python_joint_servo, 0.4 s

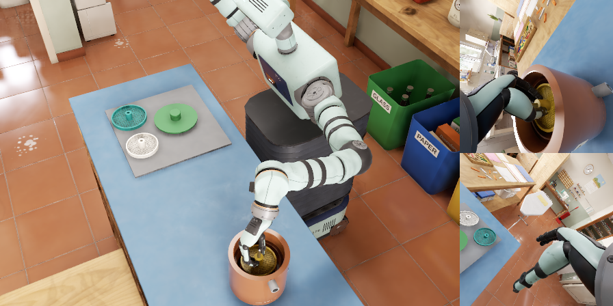R joints 158 71 -75 64 154 -146 87, 502 -277 419, 0 0 -100, 100 0 0, 81, tips 13 -10 103, 18 89 104, 3 90 105. L joints 84 97 -47 74 100 -94 39, 580 602 105, -14 29 -95, -95 -30 5, 14, tips 12 -26 104, 17 -52 105, 3 -53 105. Torso joints 106. Base. Camera 922 1114 1126, -32 -61 -73, -88 47 -1
right.servo_j([2.751, 1.241, -1.306, 1.118, 2.690, -2.555, 1.523])
right.gripper.move(0.081)
right.move_thumb(0.013, -0.010, 0.103)
right.move_index(0.018, 0.089, 0.104)
right.move_middle(0.003, 0.090, 0.105)
left.servo_j([1.459, 1.698, -0.822, 1.298, 1.739, -1.633, 0.689])
left.gripper.move(0.014)
left.move_thumb(0.012, -0.026, 0.104)
left.move_index(0.017, -0.052, 0.105)
left.move_middle(0.003, -0.053, 0.105)
torso.move(0.106)
base.move(0.000, 0.000, 0.000)

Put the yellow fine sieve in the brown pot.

left.servo_j([1.338, 1.725, -0.847, 1.366, 1.698, -1.476, 0.706])
left.gripper.move(0.001)
left.move_thumb(0.013, -0.038, 0.100)
left.move_index(0.017, -0.043, 0.102)
left.move_middle(0.003, -0.048, 0.103)
